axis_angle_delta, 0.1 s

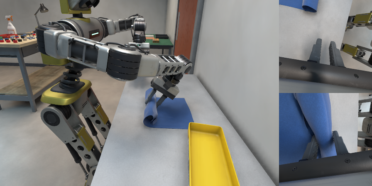R 392 -115 882, -53 -5 -85, -85 -8 53, 35. L 296 101 980, 4 -37 -93, -100 -10 0, 20. Base. Camera 440 -784 1241, -14 90 -42, 99 16 2

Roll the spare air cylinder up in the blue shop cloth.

right position: 0.8 0.1 -0.3; rotation: -0.12 0.99 0.00 13.3; gripper: 4.9
left position: 0.0 0.0 0.0
base: 0.0 0.0 0.0
